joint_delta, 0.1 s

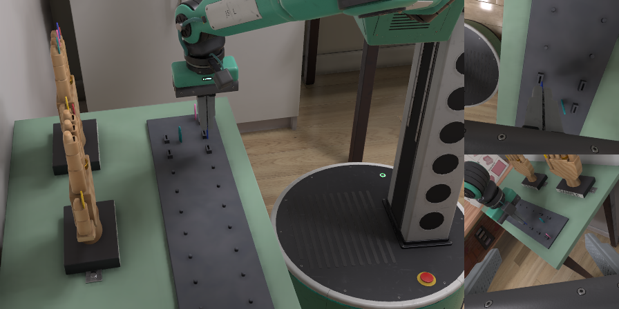R joints 89 44 -74 134 -104 50 -125, 457 8 261, 31 77 -55, 75 -56 -36, 110. L joints -47 128 33 124 101 -60 -28, 470 307 71, 0 0 -100, 99 11 0, 1. Torso joints 549. Base. Camera 515 1314 787, -7 -78 -62, -100 9 0

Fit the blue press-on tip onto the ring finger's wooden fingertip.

L553482511475556443445499 B500500500
